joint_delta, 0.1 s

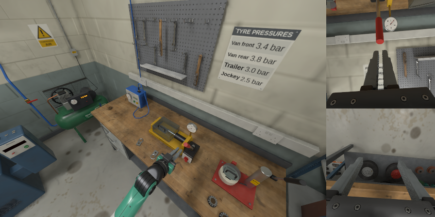R joints -31 40 15 0 -55 31, 336 5 982, 0 0 -100, 0 100 0, 80. L joints -2 14 100 -2 -46 2, 562 189 1294, 93 -1 -36, 0 100 -1, 7. Torso joints 602. Base. Camera 266 54 1849, 59 48 -64, 63 -77 0

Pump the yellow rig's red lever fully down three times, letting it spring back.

R500501499500500500500 L500526459500514500501 B500500500
